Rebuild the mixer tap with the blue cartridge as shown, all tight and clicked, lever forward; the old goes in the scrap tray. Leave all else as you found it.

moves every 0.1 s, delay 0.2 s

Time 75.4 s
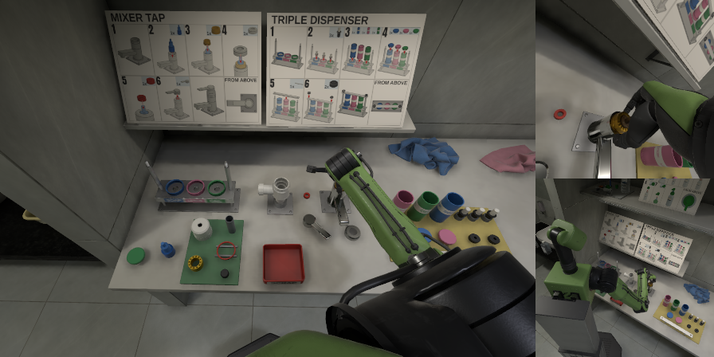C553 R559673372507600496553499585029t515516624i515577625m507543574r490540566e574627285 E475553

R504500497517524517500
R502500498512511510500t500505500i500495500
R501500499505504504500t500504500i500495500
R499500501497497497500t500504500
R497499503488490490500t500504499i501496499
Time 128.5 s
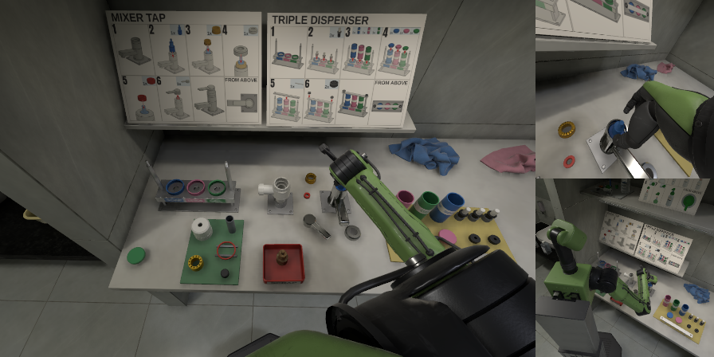C553 R560666372488597522586499551032t515515624i515579626m506544574r490540566e579625282 E475553

R481508516492473491500
R478512517492472491500
R481515516493472490500
R485517515494472489500
R488518515495472488500
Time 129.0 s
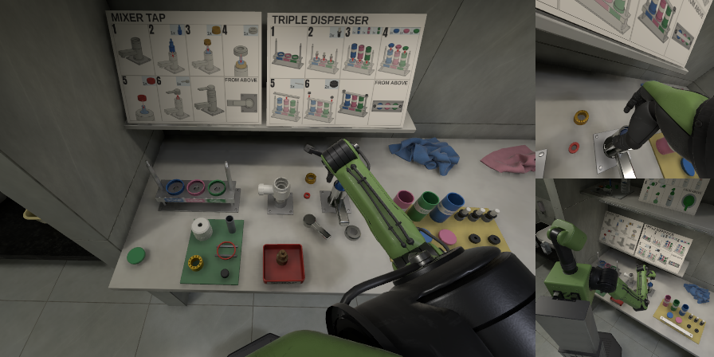C553 R552667379497600506559497581033t515514624i515580626m506544574r490540566e572627287 E475553

R489517515496472488500
R490516514497472487500
R491515514499473487500
R491516513500473486500
R490515513501473486500
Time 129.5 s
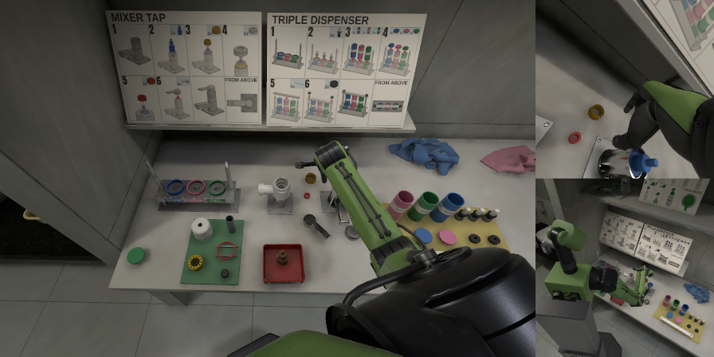C553 R547677387520598502507497600033t515514624i515580626m506544574r490540566e561629292 E475553

R489515511502473485500
R489515511503473485500
R488515511504474485500
R489513510505476486500
R490511508505481489500
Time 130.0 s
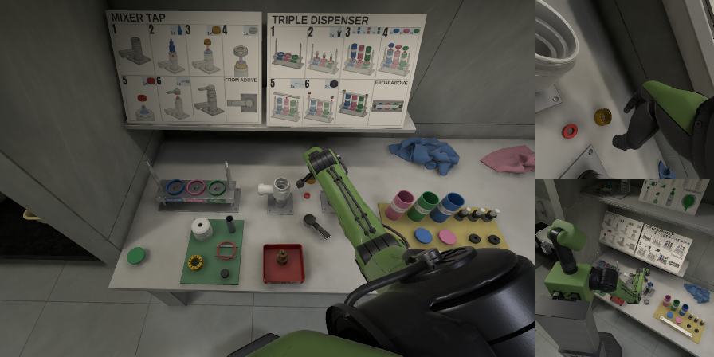C553 R543684394539590518463498593033t515514624i515580626m506544574r490540566e556630294 E475553

R493508505504487492500
R497504502503493496500
R499501500
R500500499500500500500
hold
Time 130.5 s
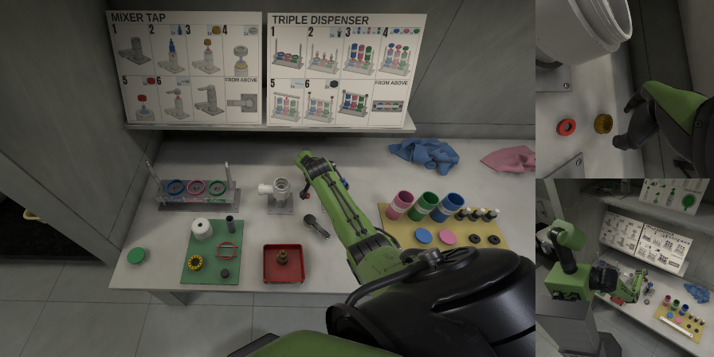C553 R540688397546582535440500580033t515514624i515580626m506544574r490540566e552631294 E475553

R500501500
R500507500
R500514499500499500500
R500518499
R500518499500499500500
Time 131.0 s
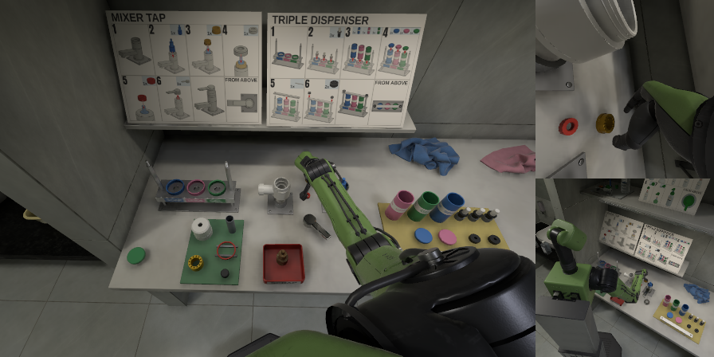C553 R540690397546582534440500580033t515514624i515580626m506544574r490540566e551631294 E475553

R500515499500499500500
R500512499
hold
R500502500
hold
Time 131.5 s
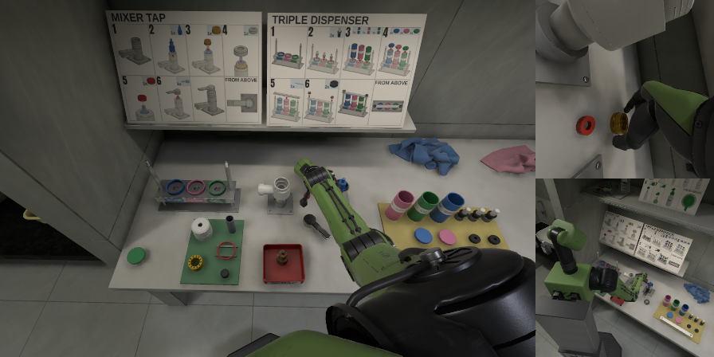C553 R540698397545582535439500579033t515514624i515580626m506544574r490540566e549630296 E475553

hold
Rt500506500i500496500
Rt500513500i500488500
Ri500488500
Rt500503500i500496500
Rt501509498i501491498m500500498r500500498
Rt501517495i502483495m500500497r500500497
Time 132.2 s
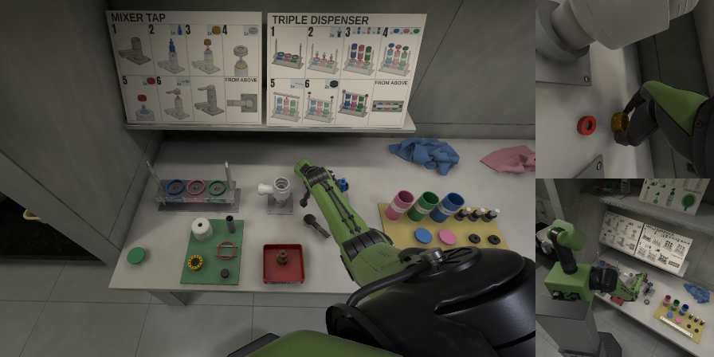C553 R540698397545582535439500579020t515523624i515572626m506544574r490540566e549630296 E475553

Rt502522494i503479493m500500497
R499496500m500500497r500500497
R499491500t502523494i503478494m500500497r500500497
R500485500m500500497
R500482500500501500500m500500497r500500497
R500480500500502500500
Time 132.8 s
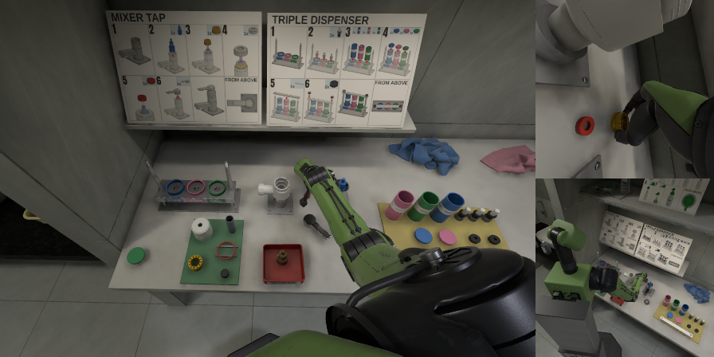C553 R540696397545582535439500579018t515524624i516570625m506544569r490541561e550631295 E475553

R500482500i502477493m500500497r500501497
R500488500
hold
Rm500501498r500501499
hold
